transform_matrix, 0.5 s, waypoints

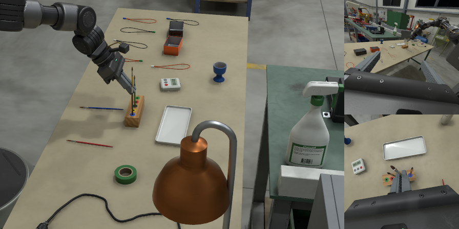R 389 -692 119, 43 -41 -80, -69 -73 0, 4. L 531 98 260, -3 -100 -7, -100 3 -2, 110. Camera -372 -1872 1020, 50 64 -58, 79 -61 2
right matrix: 0.583 -0.688 0.432 0.389 -0.552 -0.726 -0.411 -0.692 0.596 0.002 -0.803 0.119; gripper: 0.004
left matrix: -0.022 -0.999 -0.031 0.531 -0.070 0.032 -0.997 0.098 0.997 -0.019 -0.070 0.260; gripper: 0.110

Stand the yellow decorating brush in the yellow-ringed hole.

right matrix: 0.580 -0.688 0.436 0.391 -0.548 -0.725 -0.416 -0.694 0.603 0.002 -0.798 0.112; gripper: 0.000
left matrix: -0.022 -0.999 -0.031 0.531 -0.069 0.032 -0.997 0.098 0.997 -0.020 -0.070 0.260
